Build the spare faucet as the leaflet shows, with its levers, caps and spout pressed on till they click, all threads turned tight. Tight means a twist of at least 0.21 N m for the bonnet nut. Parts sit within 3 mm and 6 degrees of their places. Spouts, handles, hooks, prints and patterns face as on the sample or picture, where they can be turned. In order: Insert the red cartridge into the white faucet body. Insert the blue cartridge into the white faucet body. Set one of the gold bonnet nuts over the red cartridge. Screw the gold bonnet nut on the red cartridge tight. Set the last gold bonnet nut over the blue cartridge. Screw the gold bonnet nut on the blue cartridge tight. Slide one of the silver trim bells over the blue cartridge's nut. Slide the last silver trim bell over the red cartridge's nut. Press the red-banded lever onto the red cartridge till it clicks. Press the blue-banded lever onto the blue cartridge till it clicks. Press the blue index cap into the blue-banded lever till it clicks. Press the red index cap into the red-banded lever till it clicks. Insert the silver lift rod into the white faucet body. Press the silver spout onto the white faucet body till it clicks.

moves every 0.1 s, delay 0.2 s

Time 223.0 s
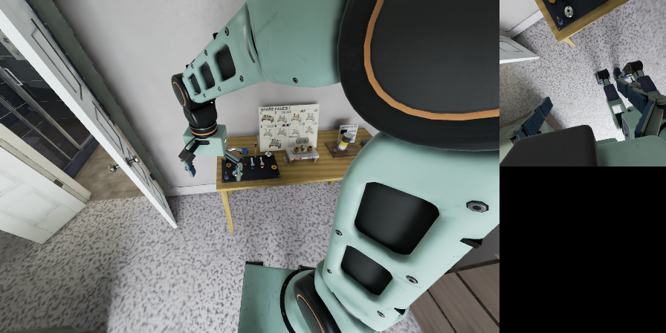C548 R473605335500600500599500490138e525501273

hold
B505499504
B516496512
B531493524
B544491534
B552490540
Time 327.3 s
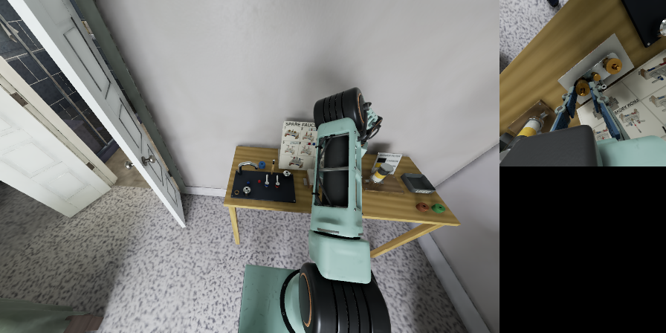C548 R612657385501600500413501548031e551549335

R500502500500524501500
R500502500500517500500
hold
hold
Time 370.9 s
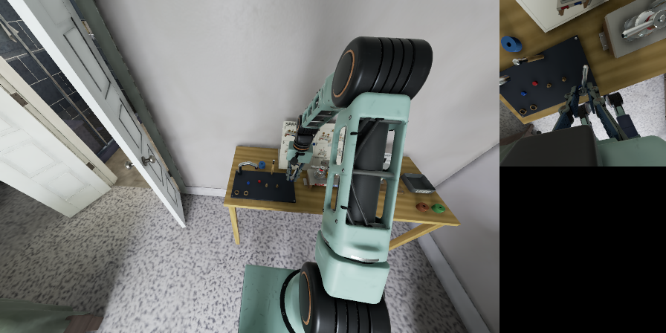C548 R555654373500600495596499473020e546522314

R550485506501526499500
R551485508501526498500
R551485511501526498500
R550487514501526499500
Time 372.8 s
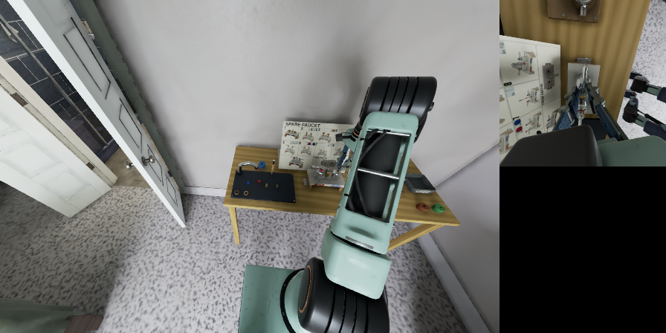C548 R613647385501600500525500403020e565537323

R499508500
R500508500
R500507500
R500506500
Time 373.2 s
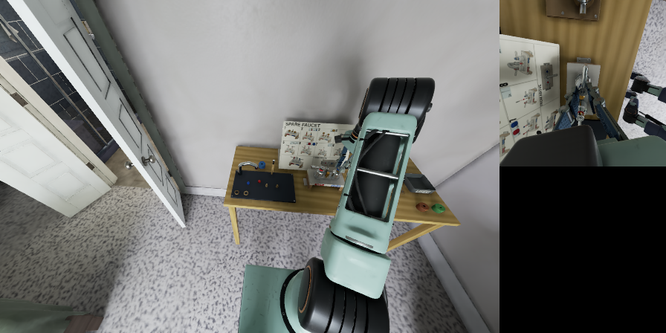C548 R612650385501600500525500403020e566538323

R500504499
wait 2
R500505499
R500509499
R500514499
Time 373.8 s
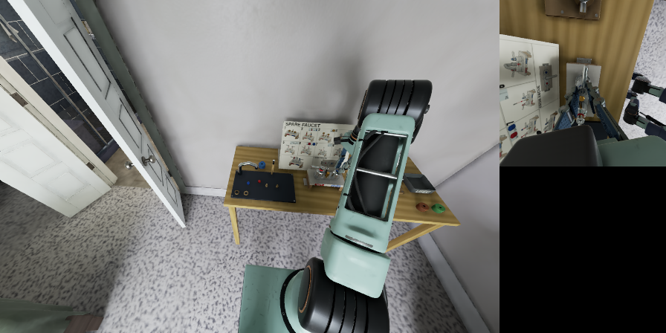C548 R612652385501600500525500403020e566539324

R500518499
R499521499
R499524499
R499525499
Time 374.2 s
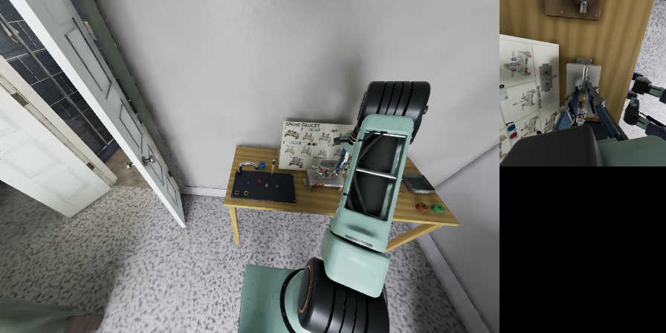C548 R613652386501600500525500403020e567539325

hold
hold
R500520499
R500516499
R500510499
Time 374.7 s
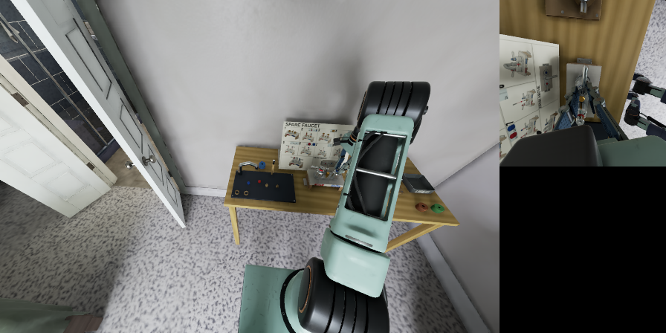C548 R613652386501600501525500403020e567539325

R500504500
R500501500
R500498500
hold
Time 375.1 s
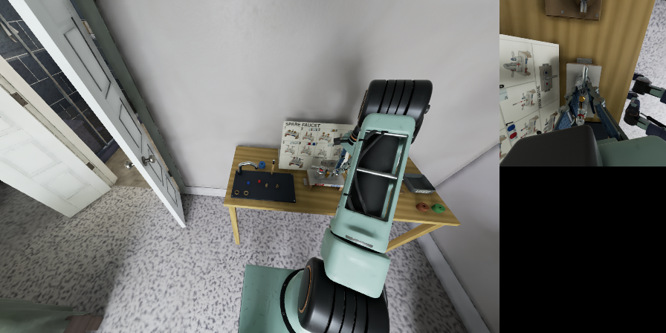C548 R612652385501600500525500403020e566538324

hold
R500498500499500500517
hold
hold
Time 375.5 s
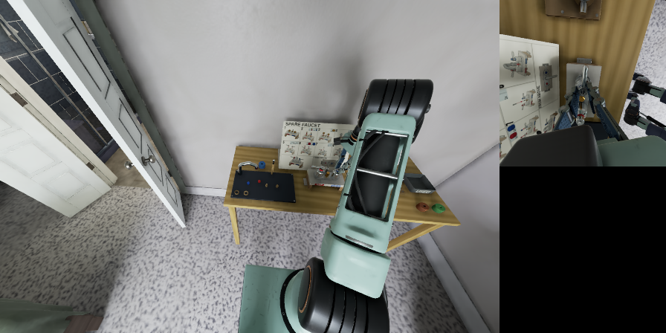C548 R612652385501600500525500403020e566538323

hold
hold
hold
hold
hold
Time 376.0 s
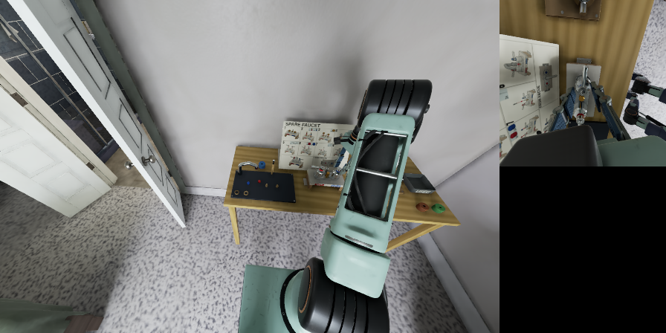C548 R612652385501600500525499403037e566539324

R499493499
R497485500
R491474500
R482467500500498500500
R467473499500497500500
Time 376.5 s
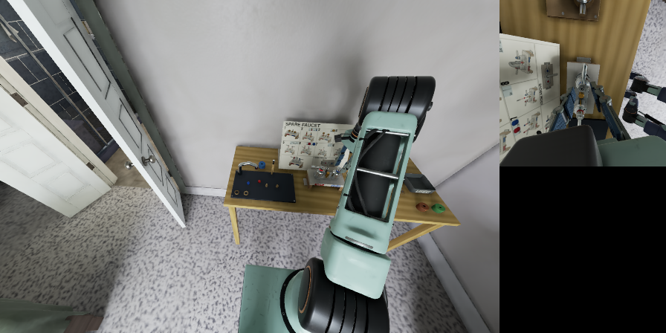C548 R611647385501600500525499403037e565537323

R455485500500496500497
R449498500499495500500
R448507499499495501500
R448512500500496501500
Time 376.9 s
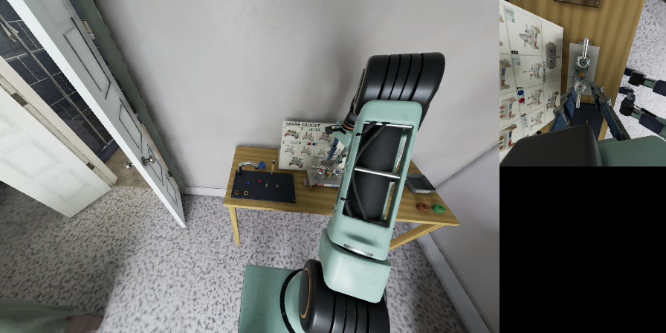C548 R596637385501600500530500405034e556527318

R447514500500496500500
R448514499500495500500
R448514499500495500500
R448514499500496500500
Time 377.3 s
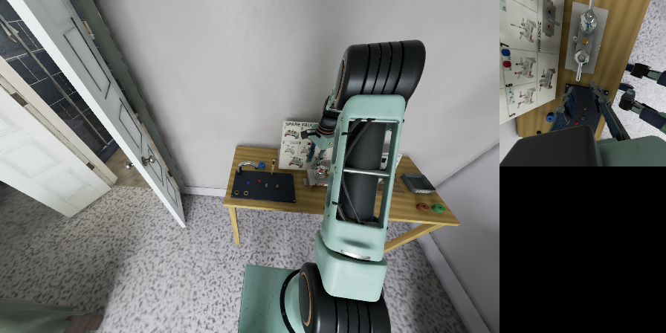C548 R569643385501600500538500407034e543523317

R447514499499495501500
R448514499499495501500
R449515499500496500500
R447515500501496500500
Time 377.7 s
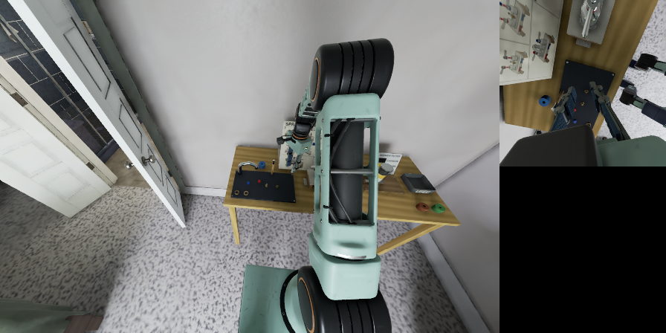C548 R546650384501600500544499410034e533524317

R447514500500495501500
R447515499500495501500
R449516499500495500500
R449519500500495500500
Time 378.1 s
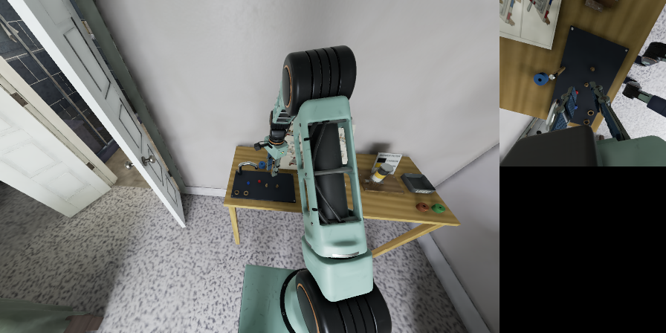C548 R526655384501600500550500413034e525526319

R454523500500496501500
R463526500500497501500
R474526499
R486520500501499500500
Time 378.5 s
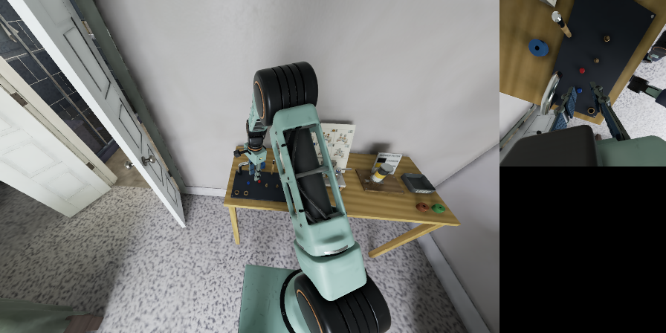C548 R503666384501600499556499417034e512535322

R495513500
R499506500
hold
hold
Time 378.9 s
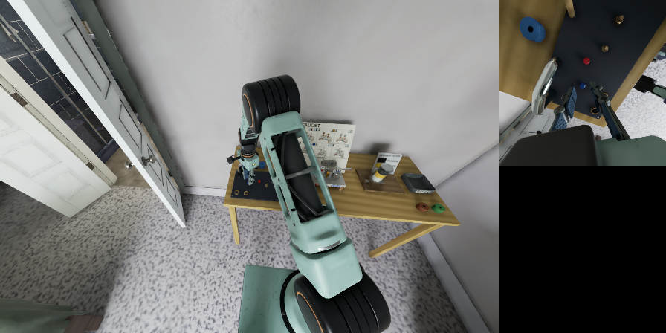C548 R499672384501600500557499418034e509538324

R501500500
hold
hold
hold
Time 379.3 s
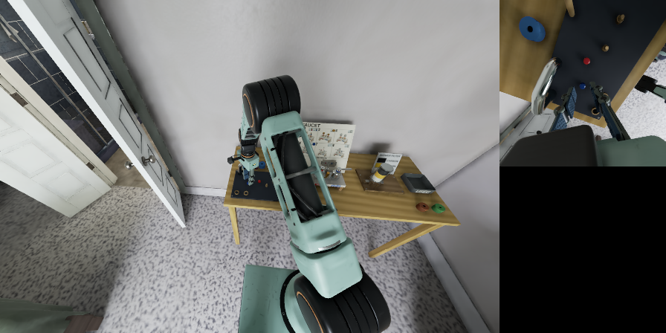C548 R499673384501600500557500418034e510539324

R500505500
R501510501500500501500
R501512501
R500510500
hold
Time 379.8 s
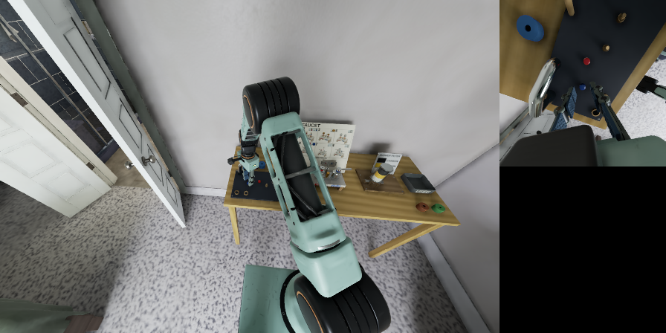C548 R500675384500600500556500417034e510541326

hold
R500500500
R500500500500500500472
hold
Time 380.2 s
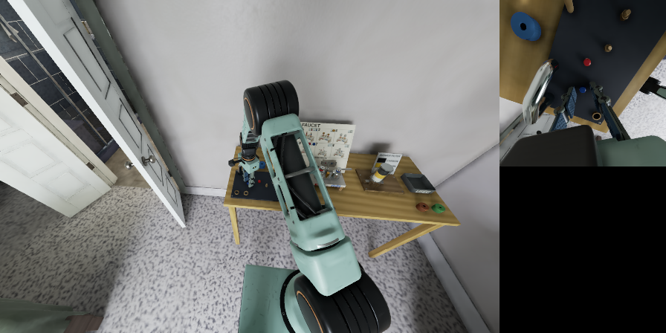C548 R500677384500600500557500418034e510542327

R500500500
hold
hold
hold
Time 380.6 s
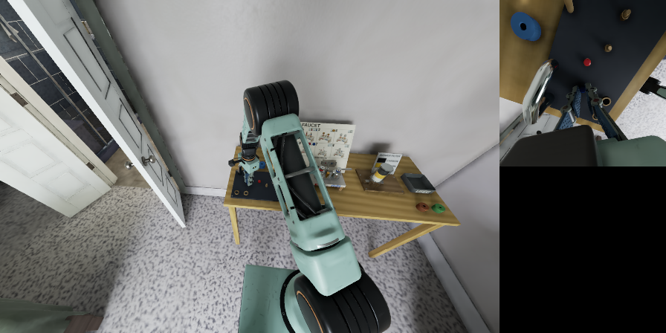C548 R500677384500600500557500418013e510542327

hold
hold
R501494500
R504486500
R514476500
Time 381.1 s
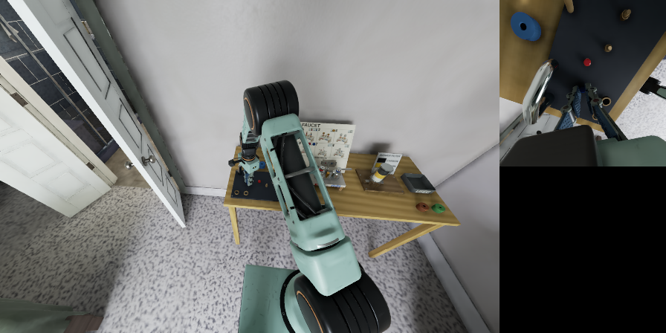C548 R500676384500600500557500418013e510541326

R526470501499501500500e520479491
R537471501499502500500e525479492
R544475501500502500500e526482493
R548479500500502500500
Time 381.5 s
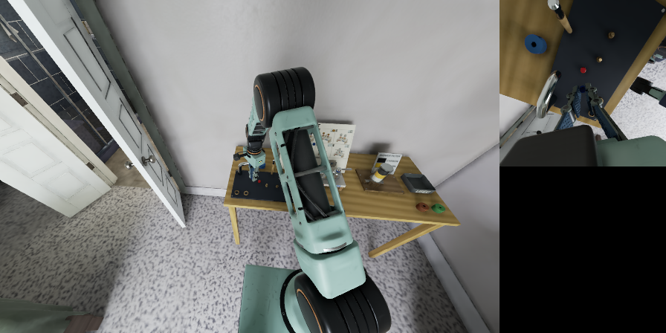C548 R508666385500600500556500417013e515535323

R551481500499502500500
R552483501499503500500
R551484501
R550485501500502499500
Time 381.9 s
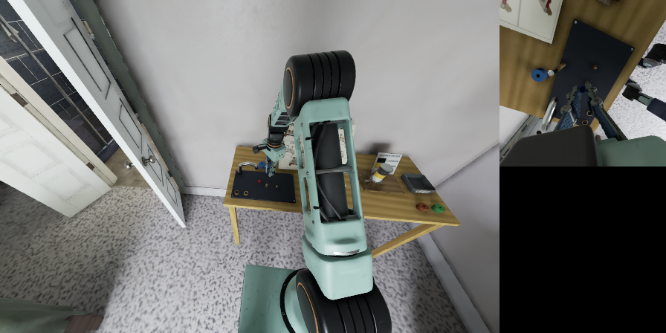C548 R529657384499600500553500415013e527528320

R550484501500503499500
R551484501
R552484501500502500500
R551484501500502500500
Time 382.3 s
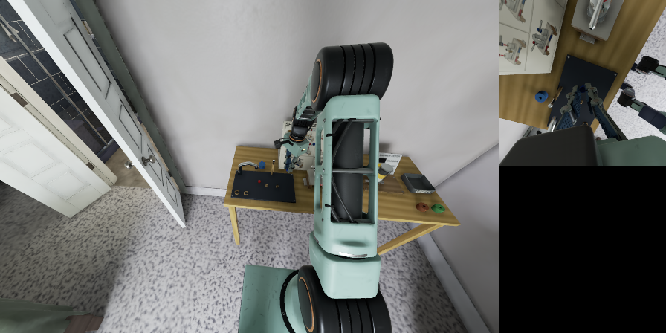C548 R552650385500600500550500413013e537525318

R551484501500502500500
R550484500500503499500
R550485500
R550485500500502500500
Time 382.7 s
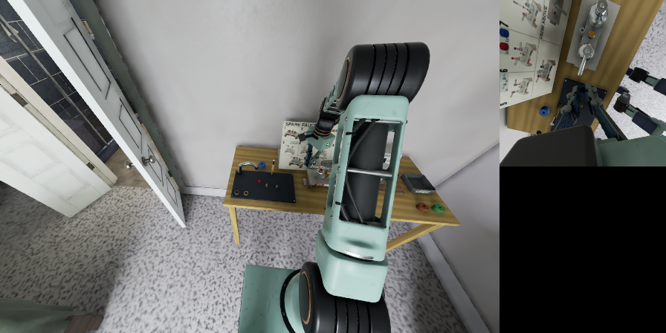C548 R575643385499600500547500412013e547524317

R551487501500502500500
R552492501500502500500
R549500501500503500500
R539511500
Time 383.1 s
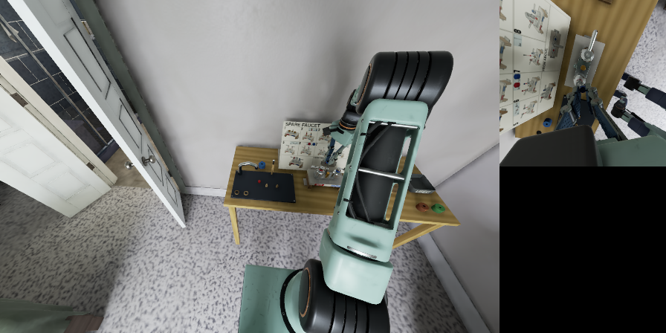C548 R600636385499600499544500410013e560528317

R526519500500501499500
R513519501
R504514501
R500507500
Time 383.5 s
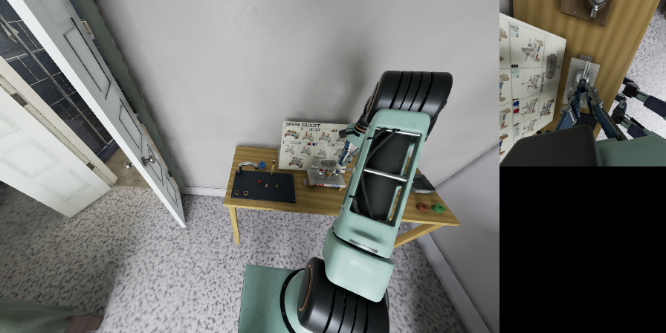C548 R612643385499600499542499409013e567535320

hold
hold
hold
hold
hold
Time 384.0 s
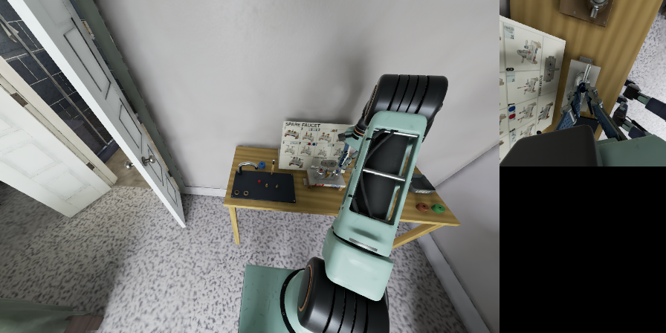C548 R612645385500600499542499409013e567536321

hold
R501503500
R501507500
R500508500
R500507500
R500505500
R500502500
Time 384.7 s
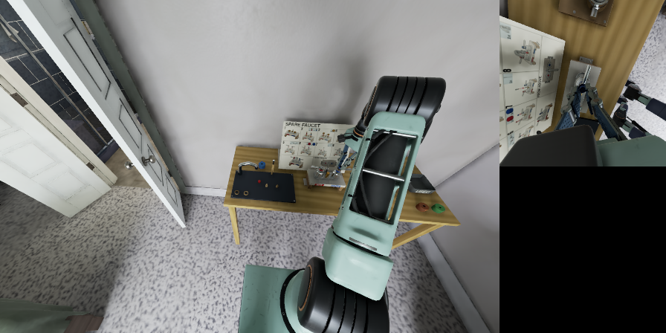C548 R612647385500600499542499409013e567537321

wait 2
R500505500
R500509500
R500514500
R500518500500501500500
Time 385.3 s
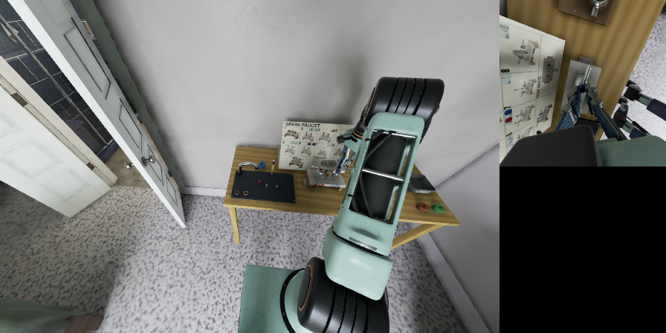C548 R613648385500600499542499409013e568537322

R500522500
R500525500
R500526500
hold
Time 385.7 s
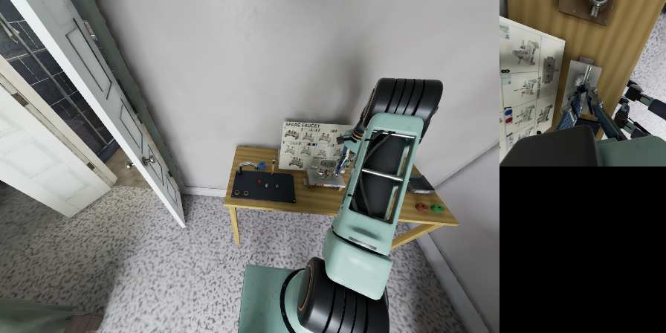C548 R613648386500600500541500409013e568538324

hold
R500522500
R500518500
R500511500
R500505500
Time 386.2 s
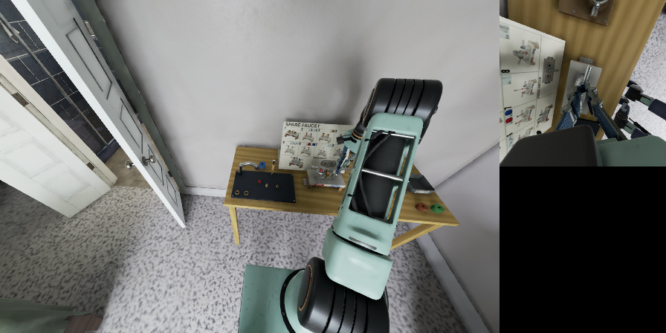C548 R613648386501600500541500409013e568538323

R500501500
R500499500
R500498500
hold
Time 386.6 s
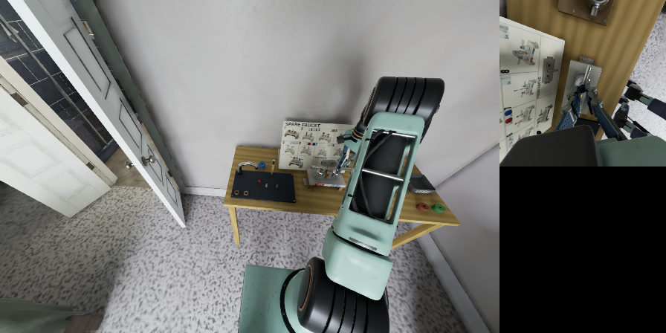C548 R612648385500600500541499409013e567537322

hold
R500498500500500500517
hold
hold
hold
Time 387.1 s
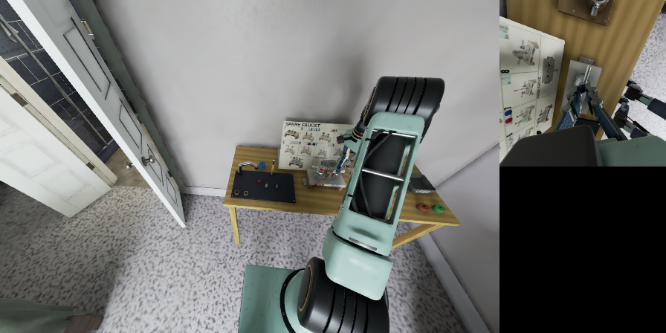C548 R612647385500600500541499409017e567537322

hold
hold
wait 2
R499494500500499500500
R497487499500498500500
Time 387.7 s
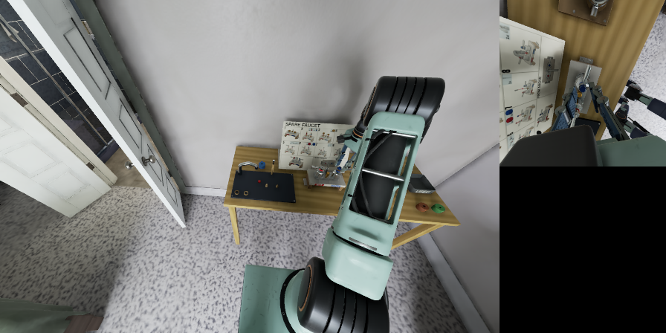C548 R612647385500600499541499409030e567537322

R486481497500494500500
R475478496500490500504
R464485495500486500500
R458495495500483500500
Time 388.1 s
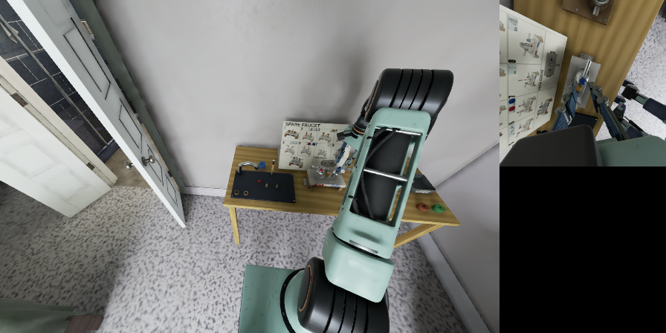C548 R607640384500600500549500413030e564530318

R456504495500482500500
R455508495500481500500
R456510496500482500500
R455511498500482501500
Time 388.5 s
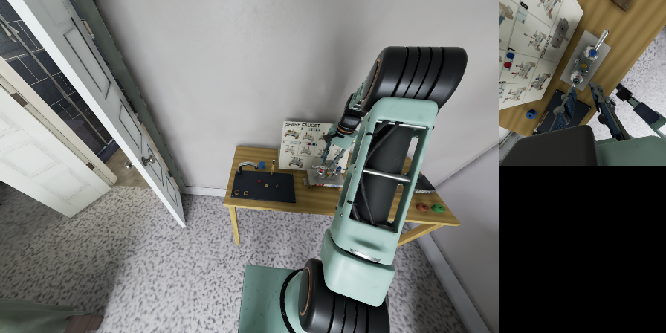C548 R588640382501600500571500429034e556523314

R455512499499482501500
R455512499499482500500
R456512500500482500500
R456511501501482500500
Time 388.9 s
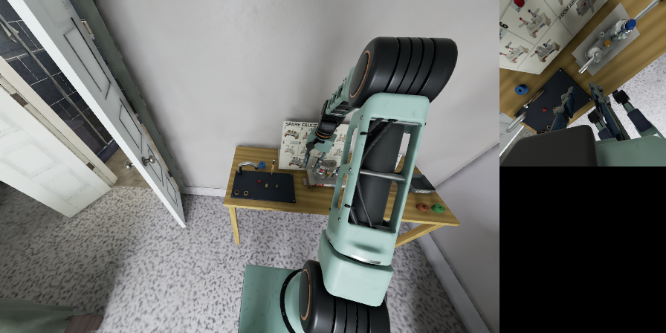C548 R568645381501600500587499451034e549522314

R456511502500482500500
R455511502500482500500
R456512504500482501500
R456512505500482501500
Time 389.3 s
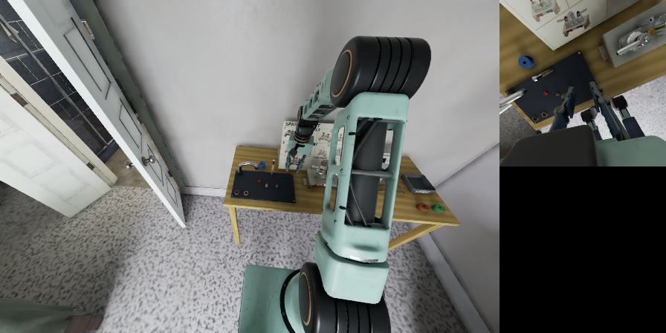C548 R551650382501600500597499474034e544522315

R456513506500482500500
R456516506500482500500
R458522507500483500500
R461527507500484500500
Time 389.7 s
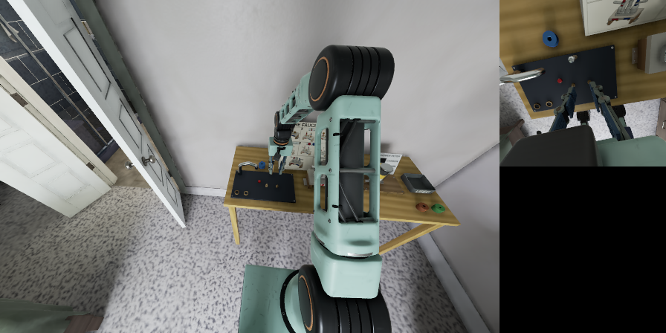C548 R531655384501600500600499502034e538525319

R470530506501488501500
R481529504501492501500
R492522502
R497514501
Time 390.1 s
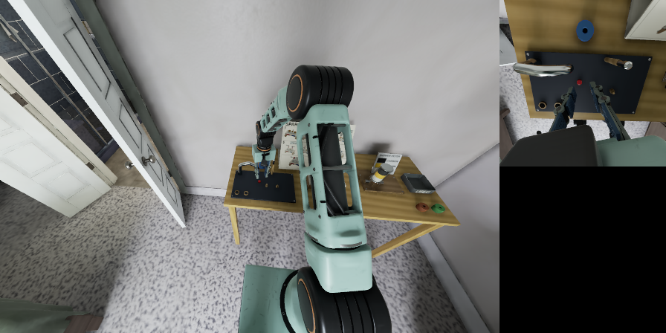C548 R515669387501600500597499524034e530536327

R500506500
hold
R500500499500500500500
hold
